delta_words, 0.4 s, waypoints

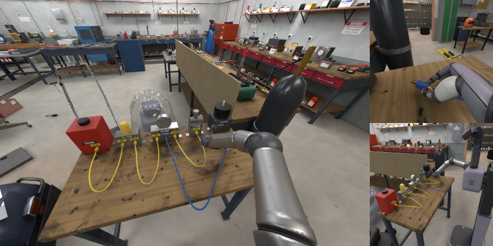R 265 590 507, 33 68 66, 89 1 -46, 3, tips 13 28 104, 13 50 105, 6 36 56, -8 34 51. Base. Camera 614, 0 64 77, 100 0 0

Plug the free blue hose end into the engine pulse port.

R left 3 up 24 away 18 tipnear 5 ccw 18 tipleft 1 close 3t503527487i506472485m500501497r500501497 B500500500
